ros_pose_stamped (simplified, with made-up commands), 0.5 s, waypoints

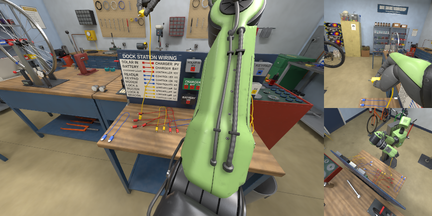R 395 -461 577, 17 55 -82, 97 4 23, 1, tips 14 35 124, 16 58 125, 7 45 63, -10 43 56. Base. Head -60 36. Camera 99 -76 523, 41 -70 -58, -86 -50 0
pose: {position: {x: 0.3954, y: -0.4614, z: 0.5770}, orientation: {x: -0.636, y: -0.711, z: -0.275, w: 0.124}}
gripper: {position: 0.0009}
thumb: {thumb_x: 0.0140, thumb_y: 0.0355, thumb_z: 0.1238}
index: {index_x: 0.0158, index_y: 0.0579, index_z: 0.1253}
middle: {middle_x: 0.0069, middle_y: 0.0449, middle_z: 0.0632}
ring: {ring_x: -0.0101, ring_y: 0.0434, ring_z: 0.0561}
base: {forward: 0.0000, left: 0.0000, turn_left: 0.000}
head: {pan: -1.043, tilt: 0.620}

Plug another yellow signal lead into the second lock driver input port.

pose: {position: {x: 0.3900, y: -0.4616, z: 0.5790}, orientation: {x: -0.635, y: -0.711, z: -0.276, w: 0.123}}
gripper: {position: 0.0002}
thumb: {thumb_x: 0.0187, thumb_y: 0.0625, thumb_z: 0.1118}
index: {index_x: 0.0211, index_y: 0.0317, index_z: 0.1125}
middle: {middle_x: 0.0068, middle_y: 0.0443, middle_z: 0.0637}
ring: {ring_x: -0.0101, ring_y: 0.0435, ring_z: 0.0561}
base: {forward: -0.1258, left: 0.0030, turn_left: -0.047}
